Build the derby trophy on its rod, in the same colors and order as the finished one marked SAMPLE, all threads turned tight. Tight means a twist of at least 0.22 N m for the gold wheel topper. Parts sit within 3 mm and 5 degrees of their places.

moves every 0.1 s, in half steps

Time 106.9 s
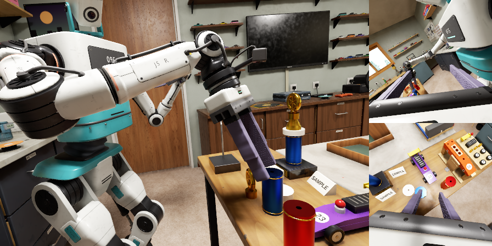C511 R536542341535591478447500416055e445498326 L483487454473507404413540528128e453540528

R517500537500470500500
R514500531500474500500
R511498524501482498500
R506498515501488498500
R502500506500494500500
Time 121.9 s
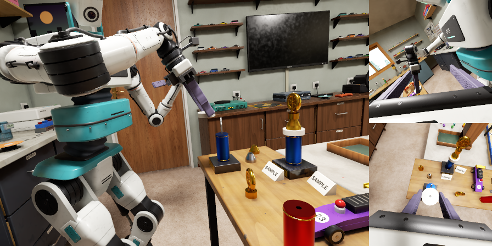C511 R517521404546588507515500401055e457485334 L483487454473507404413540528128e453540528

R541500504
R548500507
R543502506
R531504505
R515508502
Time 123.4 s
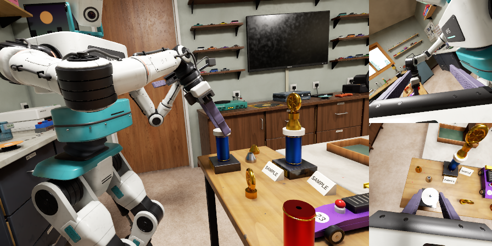C511 R528537406546588507515500401055e458492338 L483487454473507404413540528128e453540528

hold
hold
hold
hold
hold
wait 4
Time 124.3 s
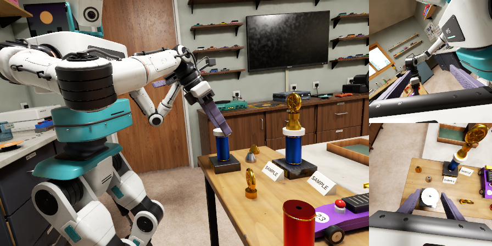C511 R528537406546588507515500401070e458492338 L483487454473507404413540528128e453540528

R500480500
R505458503
R524450516500498500500
R546460528500496500482
R564492539500496500500
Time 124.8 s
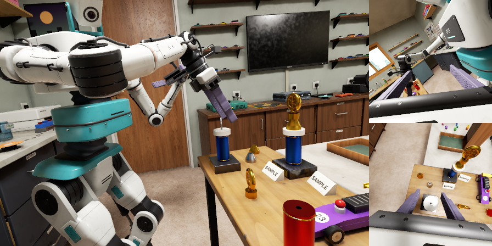C511 R533528409546588508516500401070e462487342 L483487454473507404413540528128e453540528

R571528543500496500500
R570550546500494500500
R566560547501492498500
R559566549501494498500
R550570550499496498500
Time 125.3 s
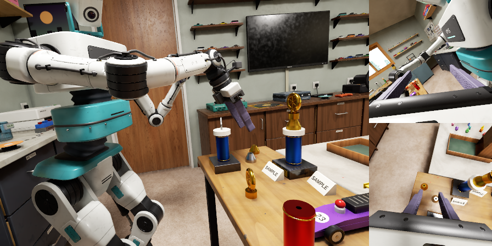C511 R553542422545589511522501402052e469489360 L483487454473507404413540528128e453540528

R539570547499494498500
R527566540
R517552528501498498500
R510534520501498498500
R505516509
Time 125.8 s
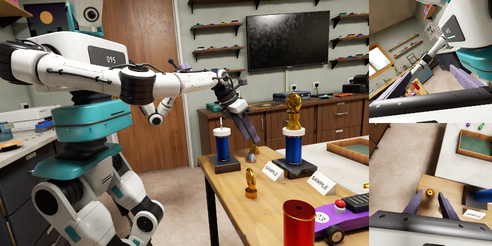C511 R559556431545588512525501403052e471495374 L483487454473507404413540528128e453540528

R501506504
hold
hold
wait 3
R504518501
R511536503
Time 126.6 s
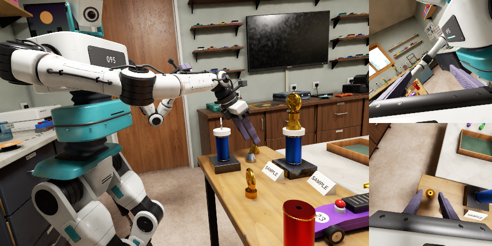C511 R559558431545588512525501403052e471495375 L483487454473507404413540528128e453540528

R514540504
R512534505
R509528502
R507522502
R504512501
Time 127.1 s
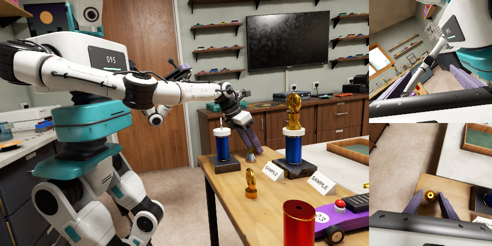C511 R562567431545588512525501403052e470498381 L483487454473507404413540528128e453540528

hold
hold
R499500498500500500473
hold
R500500500
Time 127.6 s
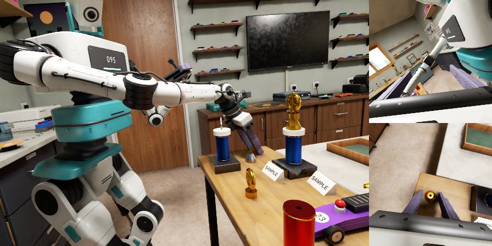C511 R562567431545588512525501403052e470498381 L483487454473507404413540528128e453540528

hold
hold
hold
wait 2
R500474500
R499446498
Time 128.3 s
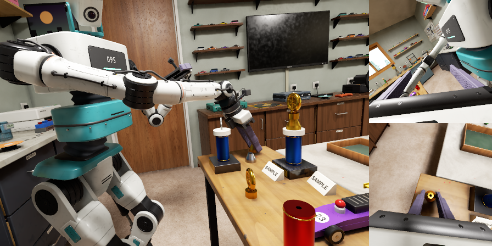C511 R562563431546588512525501403037e470498380 L483487454473507404413540528128e453540528

R494418493
R484402488
R473398479500502500500
R462402472
R454410464499504502500
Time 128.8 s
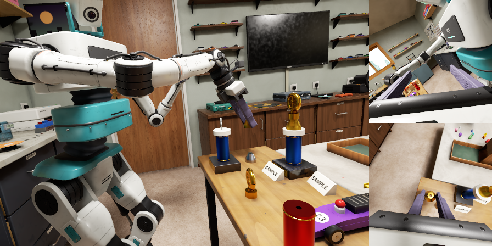C511 R557540427547588512524501403037e471489367 L483487454473507404413540528128e453540528

R446416460499504502500e494462439
R437424456501504502500
R427434453501506502500
R418452449501506502500
R413470447499506502500
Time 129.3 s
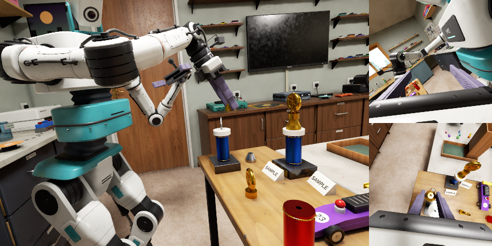C511 R536520414547588510519501402037e467482349 L483487454473507404413540528128e453540528

R414492449499506502500
R418510456499506502500
R438516466
R462514478501502502500
R480510489
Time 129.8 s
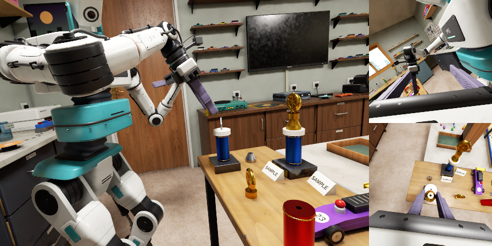C511 R519521405547588508515500401037e458485335 L483487454473507404413540528128e453540528

R493504498501502502500
hold
hold
hold
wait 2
R519502501
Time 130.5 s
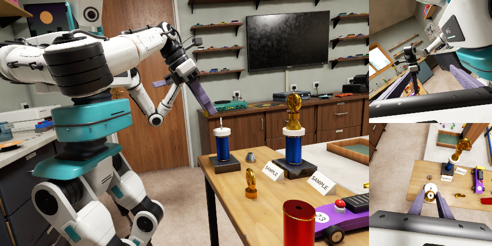C511 R519521405547588507515501401037e458485335 L483487454473507404413540528128e453540528

R539504503
R541504504
R533504505
R518508503
R507512502
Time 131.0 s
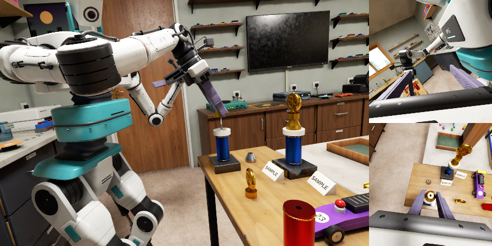C511 R528523406546588507515501401037e460485338 L483487454473507404413540528128e453540528

R502518499
R500524500
R498536501
R498544501
R500536500
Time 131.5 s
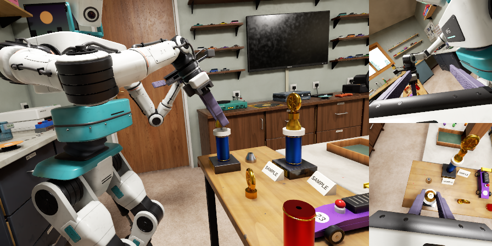C511 R528532406546588507515501401037e459489338 L483487454473507404413540528128e453540528

R500524500500500500517
R500512500
hold
hold
hold
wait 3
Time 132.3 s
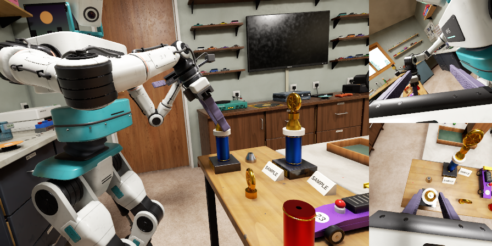C511 R528534406547588507515501401054e458491338 L483487454473507404413540528128e453540528

R478494496
R455490488
R439492472503508503500
R435498457509518508482
R451508448515536514500
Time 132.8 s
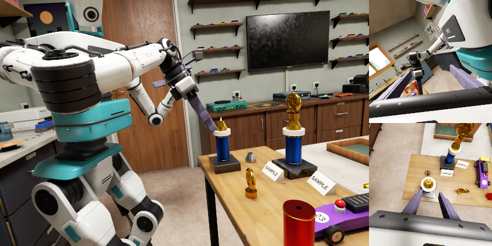C511 R516533400545589507508504400054e452491330 L483487454473507404413540528128e453540528

R472518442521554523500
R493526433524564524500
R508528429521568523500
R520526434518568524500
R528524441516568525500
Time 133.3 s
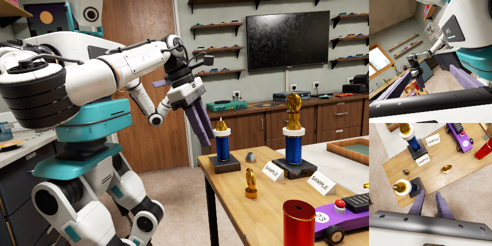C511 R514539382529596504450519416036e446495326 L483487454473507404413540528128e453540528

R536522447513568521500
R543520449510570520500
R550518452508570521500
R553520453506568519500
R553518455503566518500
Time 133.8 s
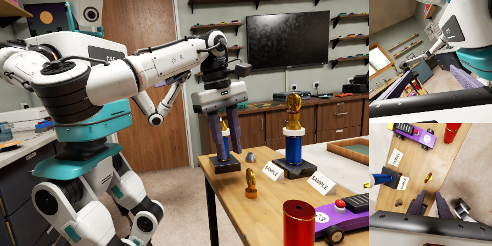C511 R526545369510599502406510467036e454495334 L483487454473507404413540527128e453540528

R549514460500560515500
R537510470497544511500
R523506480495528506500
R512502490498512501500
R505500496
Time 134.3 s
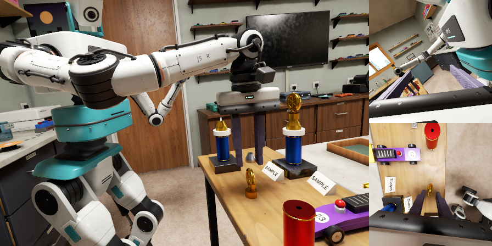C511 R534548362500600500400500503036e462491343 L483487454473507404413540528128e453540528

R502500499500500500500
hold
hold
hold
hold
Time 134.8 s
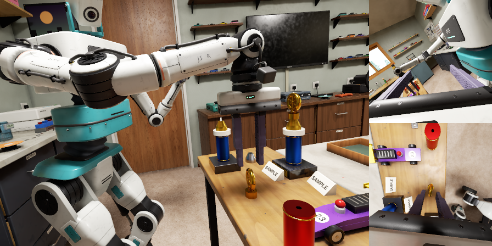C511 R534547361500600500400500503036e462491343 L483487454473507404413540528128e453540528

R500526500
R500550500
R501556498500498500500
R502548499
R500538500
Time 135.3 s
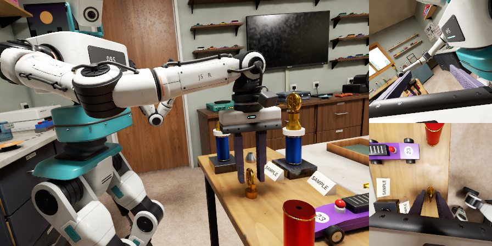C511 R534559361500600500400500502036e461496344 L483487454473507404413540528128e453540528

R500530500
R500516500
hold
hold
R500500500499500498464
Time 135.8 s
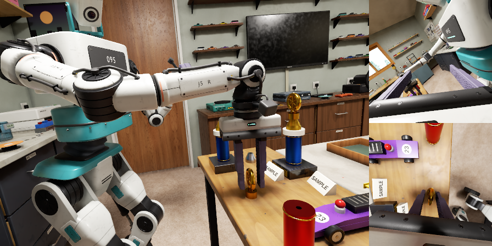C511 R534562361500600500400500502036e461497345 L483487454473507404413540528128e453540528

hold
hold
hold
hold
hold
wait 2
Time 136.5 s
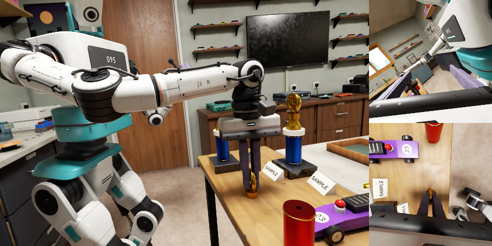C511 R534562361501600500400501502010e460498344 L483487454473507404413540528128e453540528

R500476500 L514522490507498504476
R499448504501498502500 L529546477517494507500
R496426520500492500500 L542566465524488510500
R491414538500484500500 L550580458529484512500
R487410548500478500500e514460504 L555588454531484512500e513498496
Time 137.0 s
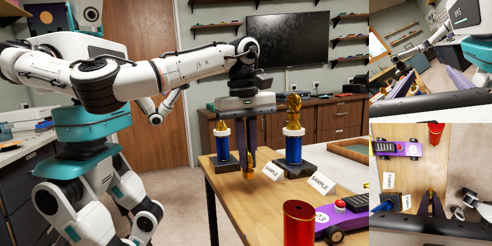C511 R533550364501600500400501498010e461492343 L490498448478518404409531527104e454539529

R487410554501476502500e518456511 L558590456531482512500
R487410554501476502500e519448513 L558590456531480514500
R486410556501476502500e516432510 L558590456531478514500
R483418563500472500500e516422512 L558590456531478512500
R482428572500470500500e511424517 L558588458528476510500e513500488
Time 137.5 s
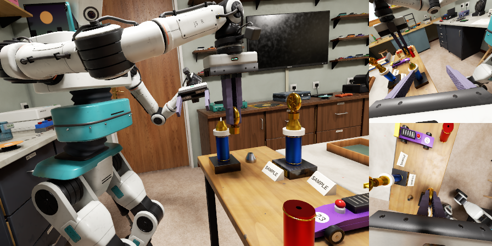C511 R529524381501600500404501472010e466476346 L506525434491546412402512516104e460538525

R479448584500474500500e512438528 L558588458528476510500e525502472
R476466595501476502500e513452536 L558588458528476510500e528504460
R478488594502478501500e515472542 L556582458526474509500e525504459
R480500585502480499500 L550574464523476508500e520502461
R483508563500486500500 L536554475518482505500
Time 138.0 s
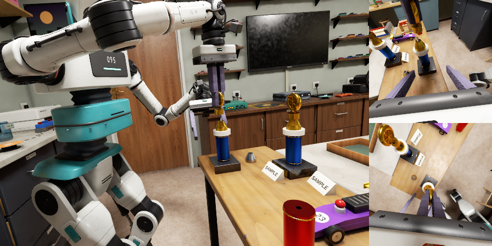C511 R524516403500600500412500453010e470465355 L520546424502564423400501498104e467538516

R491506540500492500500 L524534482511488503500
R496502520502496499500 L512518490504492501500
R498500507
R500500500 L500500500
hold
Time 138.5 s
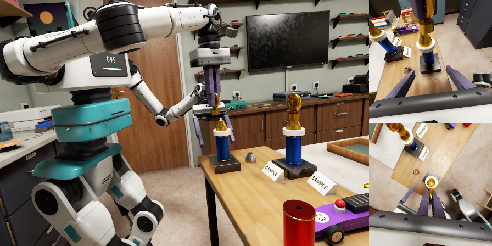C511 R523517411501600500415501448010e471466358 L524553420507569428400500490104e468538513

hold
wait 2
R508502485 L502512487
R517502472 L505526474
R517506472 L504534465
R512508484 L505536467500498500500
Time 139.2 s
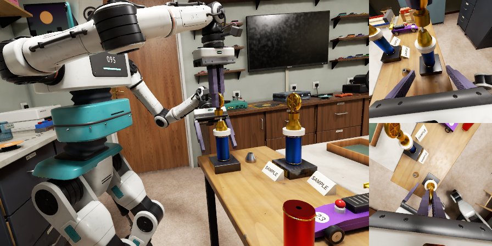C511 R525517406501600501415501448010e470466357 L525558416507569428400500490104e467539510

R506512492 L504534472
R501514498 L504530478
R500514500 L503524482
R500514500 L500520487
hold
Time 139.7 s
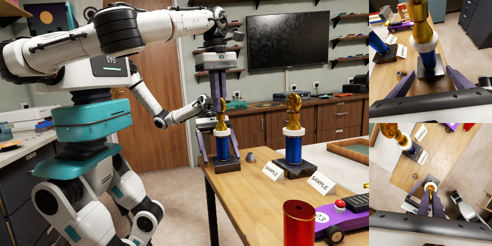C511 R526521406501600500415501448010e470468356 L526565410508569428401500489104e467540506

R500506500500500500500 L500504500
hold
L500500500500500500467
hold
hold
hold
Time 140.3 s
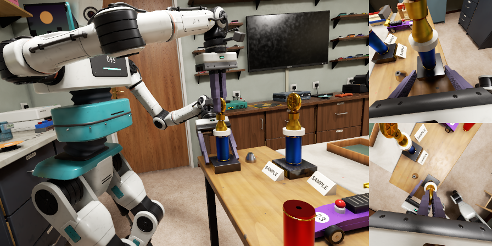C511 R526521406500600500415501448010e470468357 L526566410508569428401500489085e466540506

hold
hold
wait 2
R500506500500544500500
R500504500500590500500
R500504500500606500500e500500500
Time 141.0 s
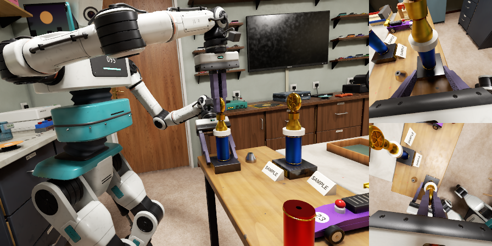C511 R526521406500600500403500478010e470469357 L526566410507569428401500489085e466540506

R500504500500608500500
R498504501500608500500
R498504501500608500500
R498504501500608500500e499498498
R498504501500608500500 Le496502493
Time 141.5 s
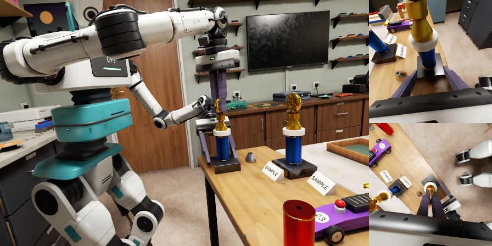C511 R526521405500600500429500570010e470468357 L526566410507569428401500489085e466540506

R498504501500608500500
R500504500500608500500
R498502501500608500500
R498502501500608500500e503500503
R498502501500606500500
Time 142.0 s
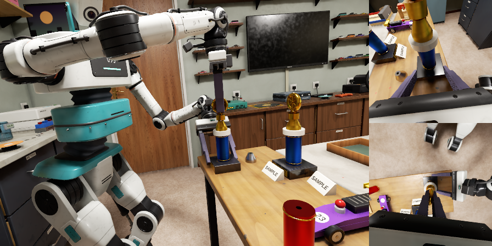C511 R526521405500600500523500597010e471469357 L526566410507569428401500490085e466540505

R498502501500606500500
R498502501500608500500e503500503
R498502501501608502500
R499502502501606502500
R499502502500600500540
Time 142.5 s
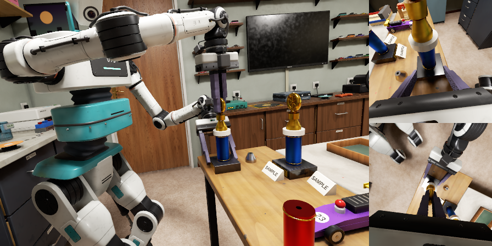C511 R526521405500600500591500542010e471470357 L526566410507569428401500489085e466540505

R499502502500568500540
R498502501501532502540e500494500
R498502501501510502540
R498502501500502500540
R501500502500500500539
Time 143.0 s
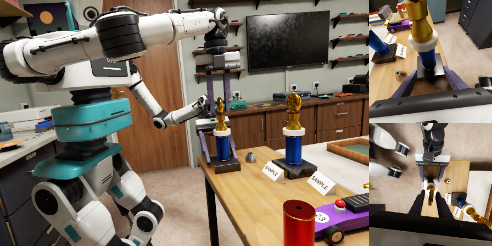C511 R526521406500600500600500500046e471470357 L526566410507569428401500489085e466540505

hold
R500498500
hold
hold
hold
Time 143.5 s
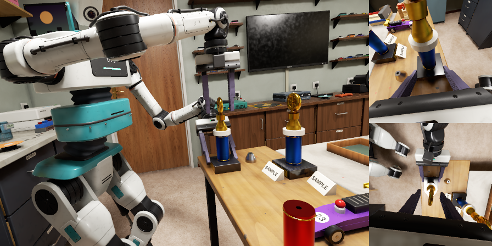C511 R526521406499600500600501500064e471470357 L526566410507569428401500489085e466540505

R502500499500458500500
R502500499500414500500
R500500500500398500500
R500500500500398500500
R500500500500398500500
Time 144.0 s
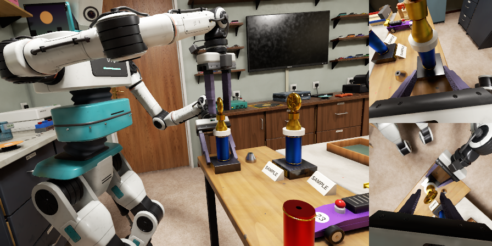C511 R526521405500600500576500565064e471470358 L526566410507569428401500489085e466540505

R500500500500396500500e500494500
R500500500500396500500
R499500498500398500500
R499500498500398500500
R500500500500398500500e499492498
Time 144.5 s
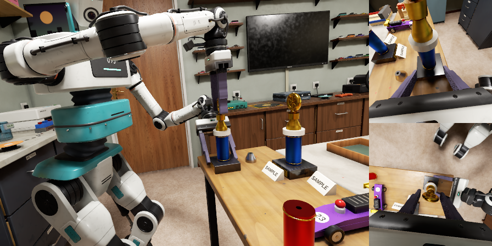C511 R526521405500600500489500599064e470470357 L526566410507569428401500489085e466541505

R500500500500398500500
R500500500500396500500
R500502500500396500500
R500500500500398500500
R500500500500398500500e500496500
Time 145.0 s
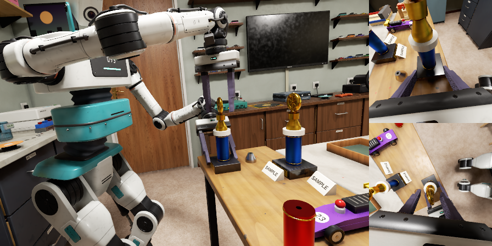C511 R526521405500600500412500547064e470469357 L526566410507569428401500489085e466541505

R502500499500398500500
R502500499499398498500
R500500500499396498500
R500500500500396500500e500494500
R500500500500398500500
